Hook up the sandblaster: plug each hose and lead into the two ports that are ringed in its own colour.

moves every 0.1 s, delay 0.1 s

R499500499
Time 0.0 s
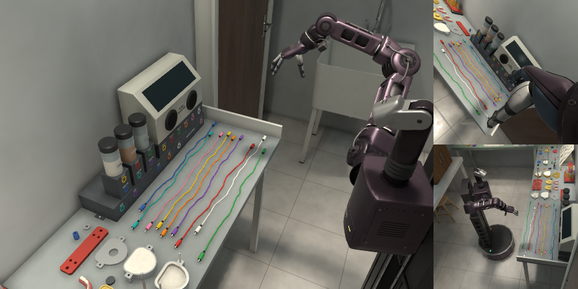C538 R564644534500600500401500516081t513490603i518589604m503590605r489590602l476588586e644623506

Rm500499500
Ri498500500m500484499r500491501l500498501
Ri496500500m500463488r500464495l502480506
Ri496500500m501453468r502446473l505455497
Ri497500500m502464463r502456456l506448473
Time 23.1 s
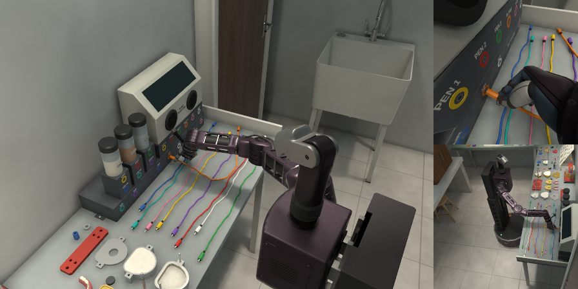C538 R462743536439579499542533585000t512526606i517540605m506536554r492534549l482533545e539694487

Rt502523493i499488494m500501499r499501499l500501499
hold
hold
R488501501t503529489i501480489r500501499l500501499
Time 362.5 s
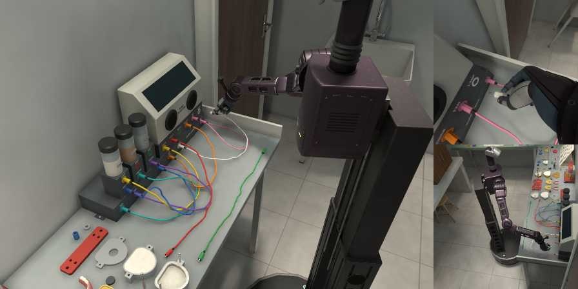C538 R499723593429568482532555578001t512530604i514550605m506538553r492536547l482535543e575661542

R484506504499504500500
R491502501
R496500500500500500500t502521491i504479491
Rt500513495i502487495
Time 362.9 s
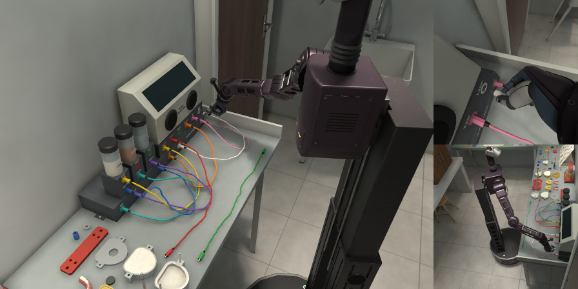C538 R492726596427567484537557573001t516530604i513550605m506538553r492536547l482535543e562662541

hold
Rt499513496
hold
hold
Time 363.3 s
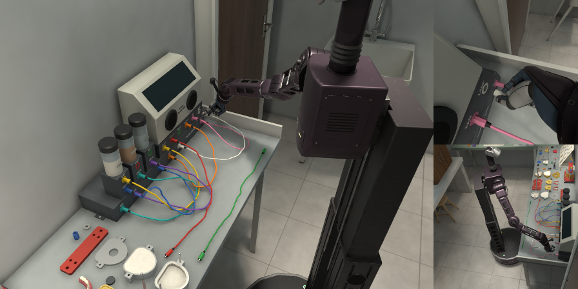C538 R491727596427567484536557573002t516530604i513551605m506538553r492536547l482535543e562662541

R501499499
hold
R501498499
hold
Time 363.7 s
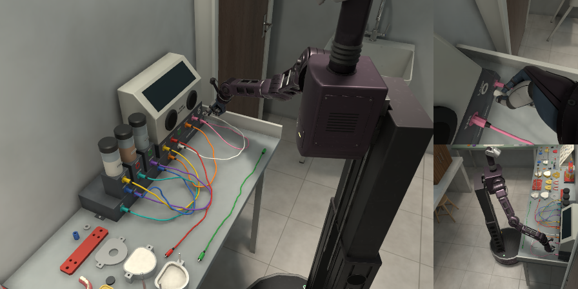C538 R492727596427567484536557573002t516530605i513550605m506538553r492536547l482535543e562662541

hold
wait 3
Rt498513495
hold
hold
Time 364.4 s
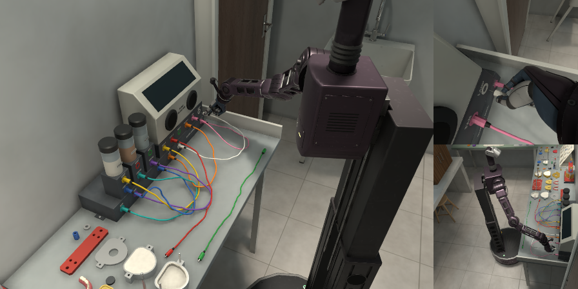C538 R492726596427567484536557573002t515530605i513550605m506538553r492536547l482535543e562662541

hold
hold
hold
R498498501
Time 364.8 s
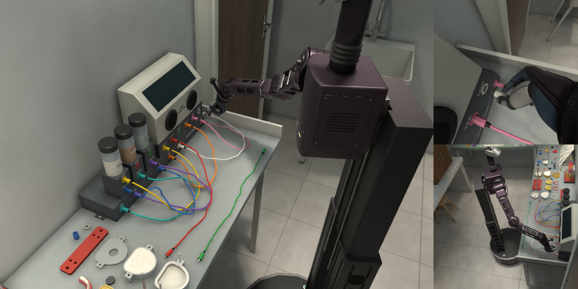C538 R492726596427567484536557573002t514529605i513550605m506538553r492536547l482535543e562662541

R495496503
R494497503
R495498501
R496499500
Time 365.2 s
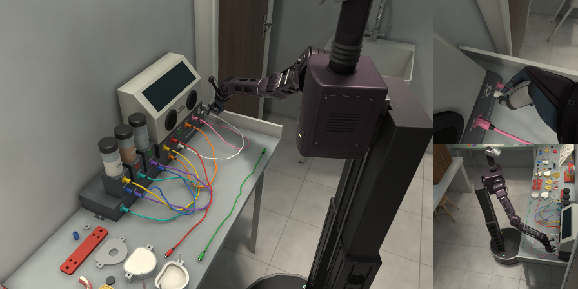C538 R490726598427567484536557573002t513529605i513550605m506538553r492536547l482535543e559661541

R497500500
R498500500
Rt502513496
Rt503515495i503484494
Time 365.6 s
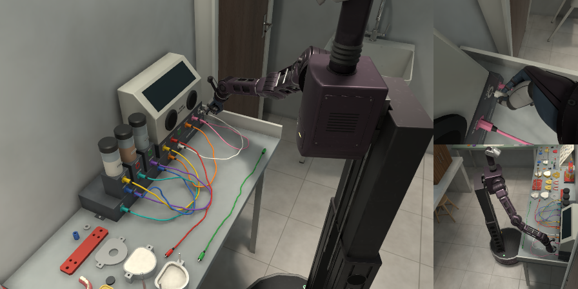C538 R489726598427567484536557573002t513530604i513550605m506538553r492536547l482535543e556661541

Rt503518493i503482492
Rt503521492i504479491
Rt503525489i505476488
R497499499t504527487i506474487
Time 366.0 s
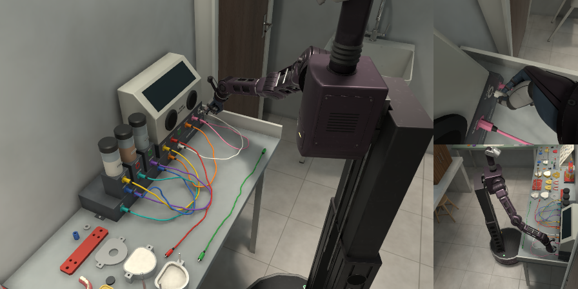C538 R489726598427567484536557573002t513530605i513550605m506538553r492536547l482535543e556661541

R495499499t504528486i506472485
R494499499
R494499499
R494500499
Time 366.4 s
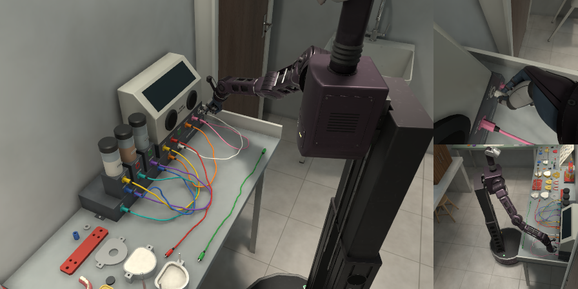C538 R488726599427567484536557573001t513531604i513550605m506538553r492536547l482535543e554660540

R493499499
R492499499
R491500499
hold
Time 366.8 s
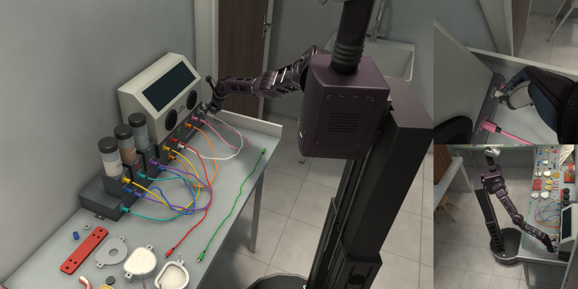C538 R487726599428567484537557573001t512531604i513550605m506538553r492536547l482535543e552659540

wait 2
Rt507527487
Rt505521491i504478490
R496500499t501507498i501492498
R498499499t500499500i500501500
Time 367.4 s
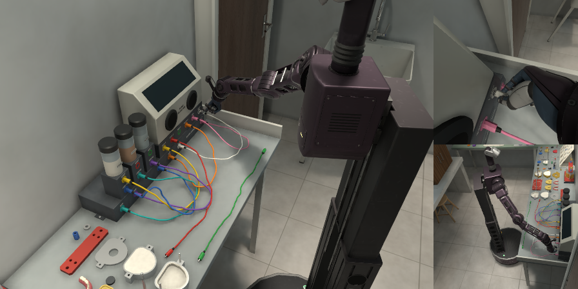C538 R487726599428567484537557573001t512531604i513551605m506538553r492536547l482535543e551659540

R499499499t500497500i500503500
Rt500495500i500504500
Rt501493500i500504500m500499504r500500503l500498502
Rm500499503r500499503l500499502
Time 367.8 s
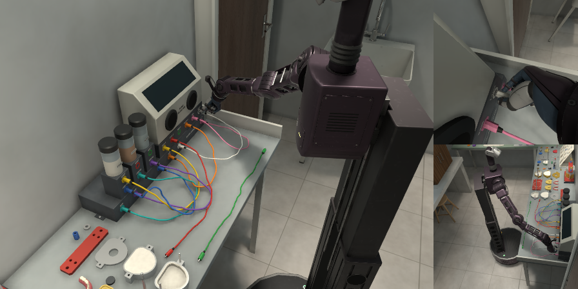C538 R486726599427567484536557573006t512528604i513554606m506538553r492536547l482535543e553660540

R505499496t501497500i500501500m500499506r500498506l500498505
R510500495i500499500m500500505r500499504l500499503
R512500495r500500503l500500501
R511500495500499500500m500500504r500500502l501499502
